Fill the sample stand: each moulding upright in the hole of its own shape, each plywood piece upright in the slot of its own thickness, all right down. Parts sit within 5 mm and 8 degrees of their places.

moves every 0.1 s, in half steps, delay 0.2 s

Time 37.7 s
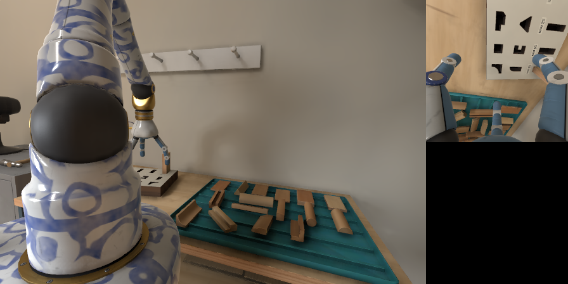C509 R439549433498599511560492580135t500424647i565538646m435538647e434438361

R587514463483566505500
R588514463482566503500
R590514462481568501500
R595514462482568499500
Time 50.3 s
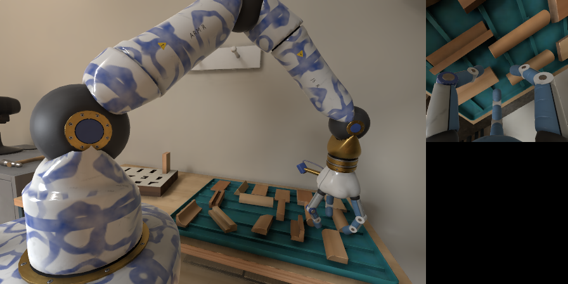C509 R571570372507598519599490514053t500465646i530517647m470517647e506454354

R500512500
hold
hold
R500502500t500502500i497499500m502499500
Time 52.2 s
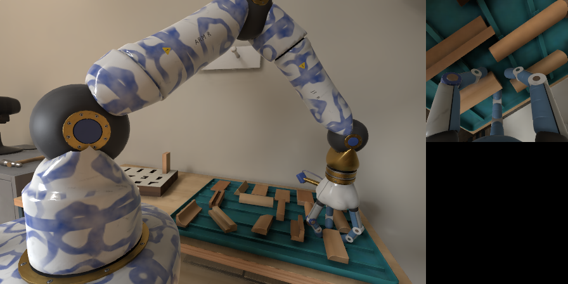C509 R571575371508598519599490513038t500472646i521512646m476515646e508457354

R498452494
R495444487
R490446476498500501500
R487452467
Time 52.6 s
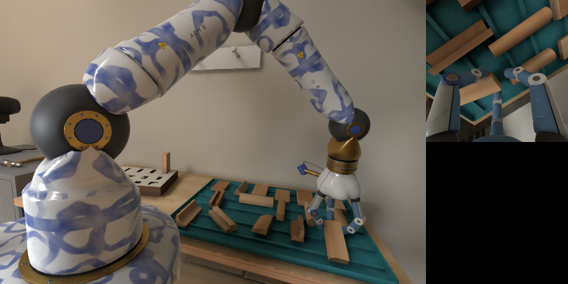C509 R570566370508598519599489513038t500472646i521512646m476515646e504452353

R484458461498500501500
R483460457t500502500m501497499
R485454463
R490448474
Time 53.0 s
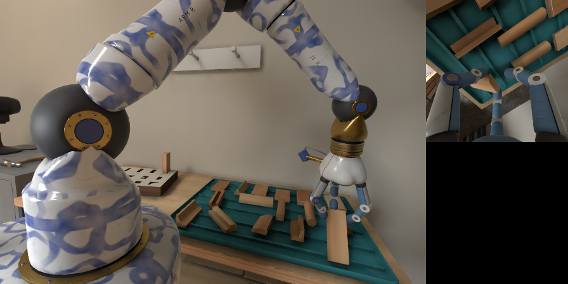C509 R568558363508598518599490513038t500472646i521512646m476515646e500446349

R494452485
R498460494
R499476498498500501500
R500492500
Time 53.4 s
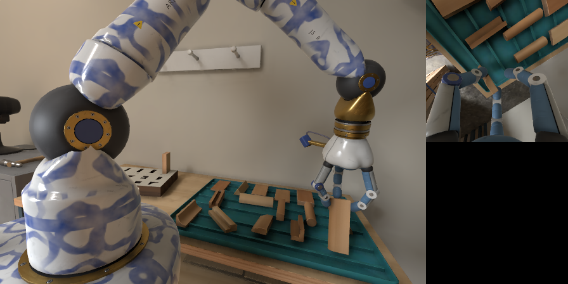C509 R566547358508598518599490513038t500472646i521512646m475514646e493440345

hold
hold
R495484504t500503499i498499499m503497499
R484466515500498500500t500504499i497499499m504496499
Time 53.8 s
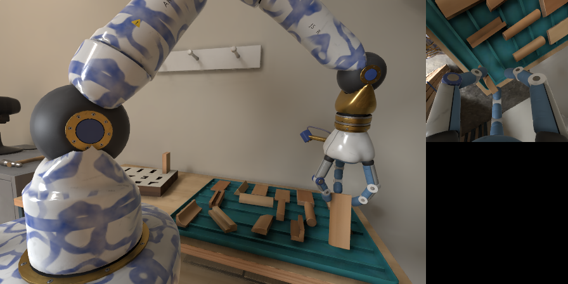C509 R566546358508598517599490513038t500472646i521512646m475514646e493440345

R460454540499488503500m505496499
R435456563495478504500t500504499i498499500
R417468578495470504500
R407482585495462504500i499499500
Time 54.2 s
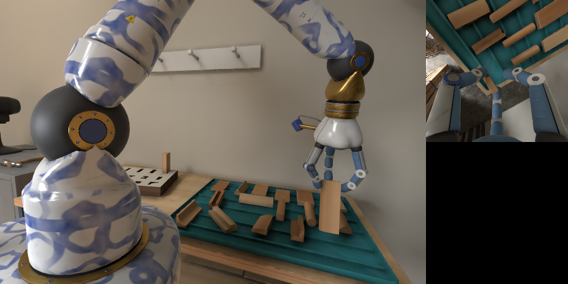C509 R560539364506598517598491519035t500472646i518511645m476514646e488437344

R402494584496456506500
R402498584497454508500
R402500584497450510500m503495499e473498519
R402502582499446509500
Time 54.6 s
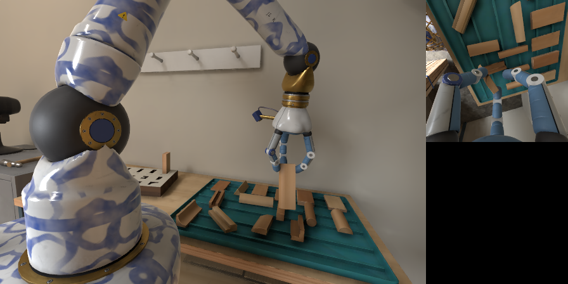C509 R540536382498599514589495546034t500472646i517510645m476515646e477432345

R402502582500444511500
R401502581503444512500m504495498
R398502579504442511500
R397502578507442512500
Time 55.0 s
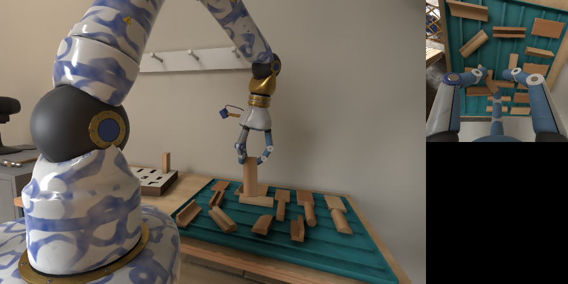C509 R516536402485598510560501580034t500472646i517510645m476514647e472433350

R397502576508442514500
R397504576510444513500
R395502576512446513500
R394502575512448514500
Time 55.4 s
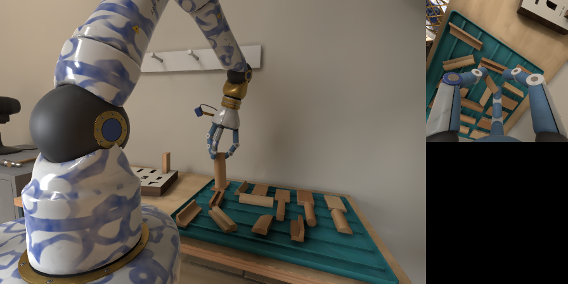C509 R496537416475597506526501597034t500472646i517510645m476514646e470434355

R395502572512450514500
R393502571514454514500
R392504569514458514500
R392504569513462512500
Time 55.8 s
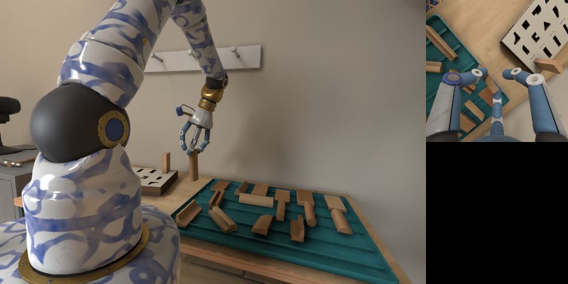C509 R470537434463593502484492598034t500472646i517510645m476514646e469440365

R393508566513468510500
R397512561512474508500
R422516546507486506500e476528538
R450518531503496503500
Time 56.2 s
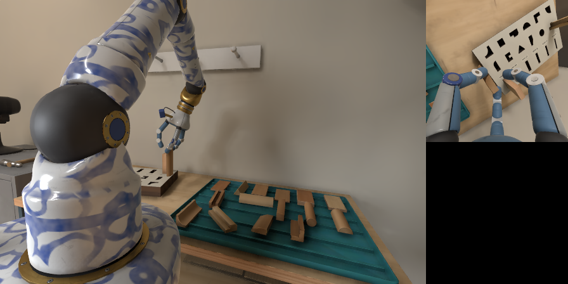C509 R450539446457590499463484591034t500472646i517510645m476514646e467445373

R476512516
Rt500503499i501501500m502496499
hold
R502500499
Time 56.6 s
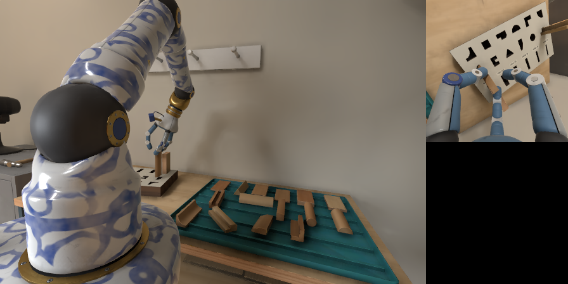C509 R440542452456590499459481589034t500472646i517510645m476514646e463450379

hold
R503502501503504501500
R503504501503506501500
R502506499
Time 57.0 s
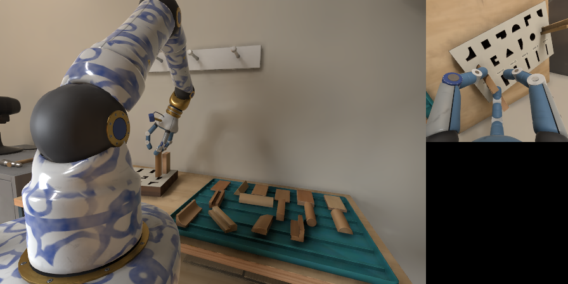C509 R440542452456590500460481590035t500472646i518511645m476514646e463450379

R500508500
R500508500
R500506500
R500506500
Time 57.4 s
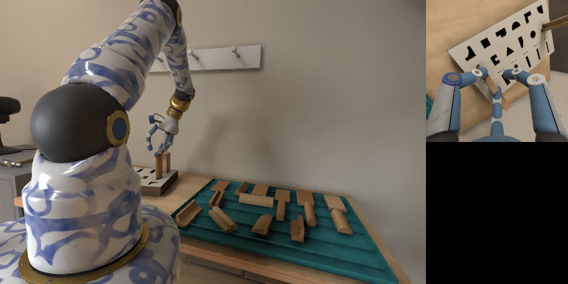C509 R441543452455589501462480590035t500472646i518511645m476514646e463450379

R500506500
R500508500
R502510499
R502512499
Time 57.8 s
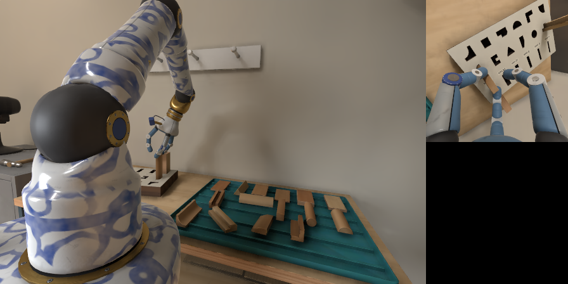C509 R441545452455589501462480590035t500472646i518511645m476514646e463450379

R500512500
R500510500
R499510498
R499510498
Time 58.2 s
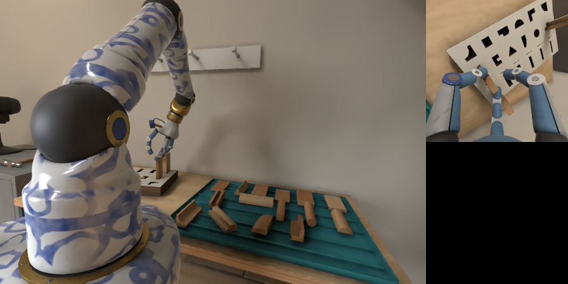C509 R441547452455589501462480590035t500472646i518511645m476514646e464451380

R500510500
R501510502
R500510500
hold
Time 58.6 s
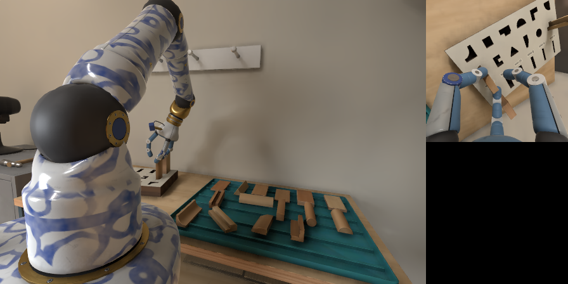C509 R441550452455589501462480590035t500472646i518511645m476514646e464452381

R500498500
hold
hold
hold
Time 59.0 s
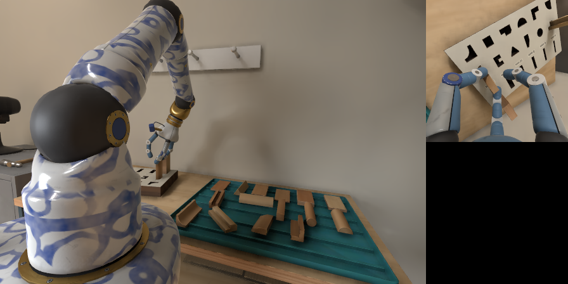C509 R441550452455589501462480590035t500472646i518511645m476514646e464452381

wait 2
Rt500502499m502497499
Rt500501500m501499500
Rt500499500m499500500
Rt500499500i501501500m499501500
Rt500498500i502501500m498501500
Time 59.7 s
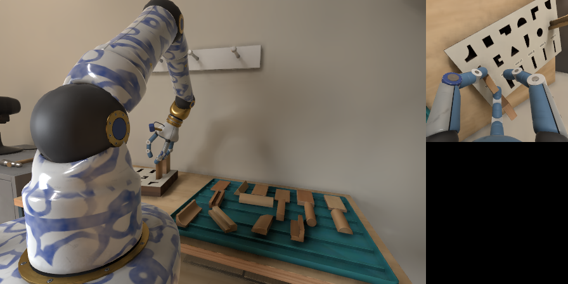C509 R441550452455589501462480590036t500472646i518511645m476515647e464452381

Rt500497500i503502500m497501500
hold
Rt500499500i505503501m499500500
R500496500i506503501
R500474500
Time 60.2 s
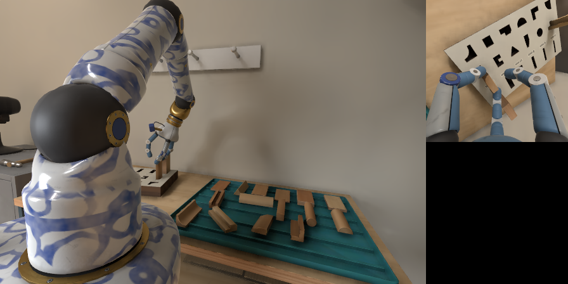C509 R441550452455589501462480590042t500469647i521512645m473516647e464452381

R500450496500496500500i502501501
R509430479500484496500t500501500i501500501m501499500
R518428458503472492500
R532466429505460491500
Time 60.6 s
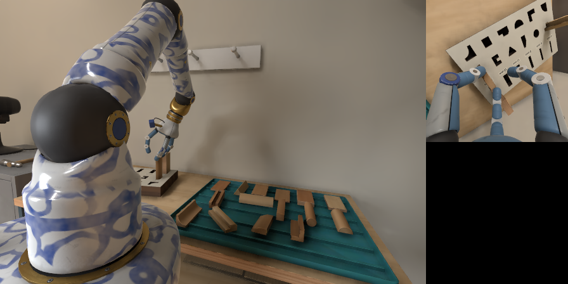C509 R441545452455589501461479590046t500468647i526515646m473516647e463450379

R544512405503452492500
R549536396503446492500
R548540395501442491500
R549540392500438494500
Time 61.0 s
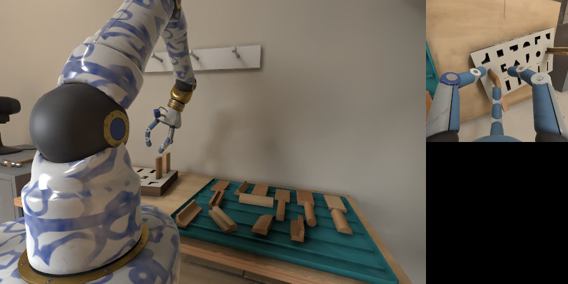C509 R448539435462592492434480573045t500469646i526515647m474515647e465441368

R549542392498436494500
R549542392497438497500
R549542392496440500500
R549542392494442500500
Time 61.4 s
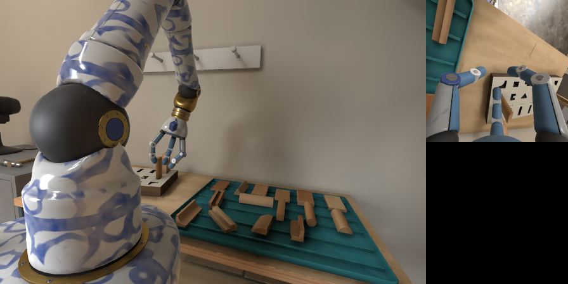C509 R459548412473594478409482537045t500469646i526515647m474515647e467438362

R550542394493448503500
R549540396493456503500
R545538402494466502500
R533536426496480501500
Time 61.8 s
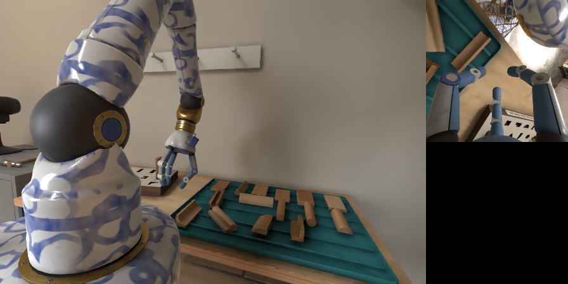C509 R469556389482592466402481500045t500469646i526515647m474515647e471436359

R520534453
R510522477497496499500
R503506492499498498500
hold
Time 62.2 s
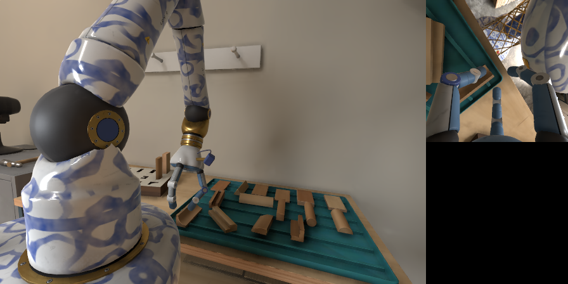C509 R475563376485591462403479488045t500469646i526515647m474515647e473437358

hold
R500512500
R500526500503502501500
R500536500
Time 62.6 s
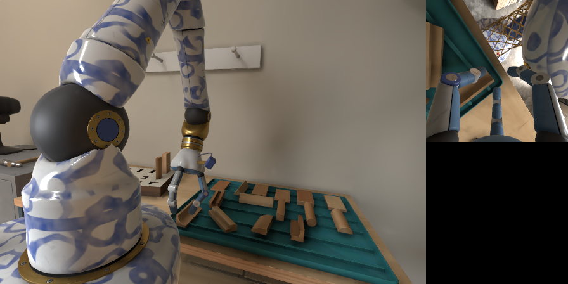C509 R476564375486591462403480487045t500469646i526515647m474515647e474437358

R500538500
R500532500
R500524500t500502500i497499500m503499500
R501512502t500505500i495498500m505498500
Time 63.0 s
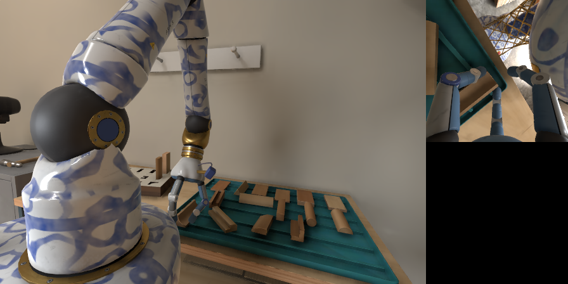C509 R476571375485592463403479488045t500469646i526515647m474515647e476441363

R501504502
R501502502t500505500i496497500m505497500
R501502502t500505500i496498500m504497500
Rt500502500i497498499m504498499
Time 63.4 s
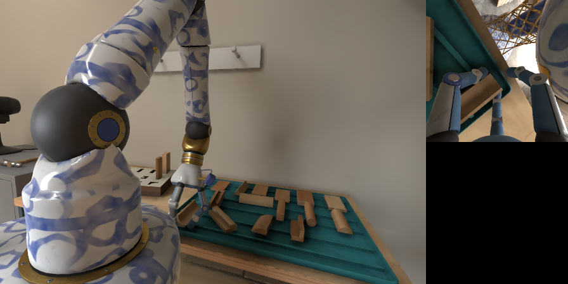C509 R476574375485592463403479488037t500473646i523513647m477514647e478443365

Rt500502499
Rt500501499m502498498
Rt500503499i497498499m503496498
Rm503496499
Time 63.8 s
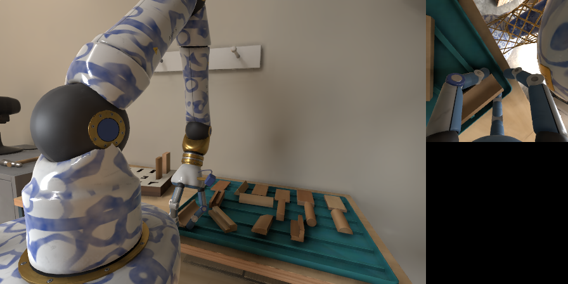C509 R476574376485592463403480488031t500476647i519511646m480513647e478443366

hold
R500496500
R500484500502500499500
R500468500504500499500
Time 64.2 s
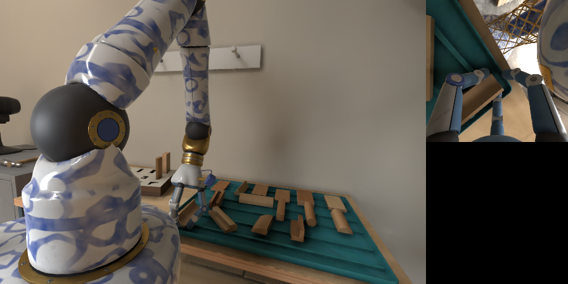C509 R476574376485592463403480488028t500476647i517510645m480513647e478443366

R501452504515500494500
R504444509526500490500
R507446517536500488500
R511454528542500486500
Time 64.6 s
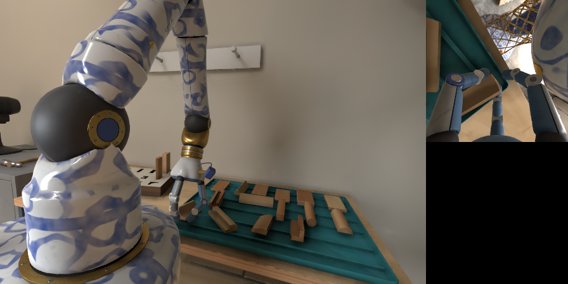C509 R476568376487594467402482487028t500476647i516509645m480513647e475438359

R516462539541500484500
R515464543539500484500
R514460542532500489500
R513454533523500493500
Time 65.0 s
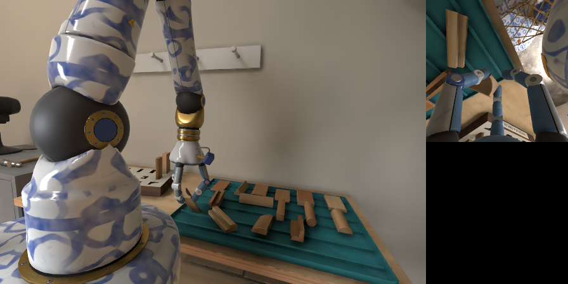C509 R478558383498600495401497484028t500476647i516509645m481512647e465429342

R509456522511500496500m502496499
R504462511
R501478504
hold
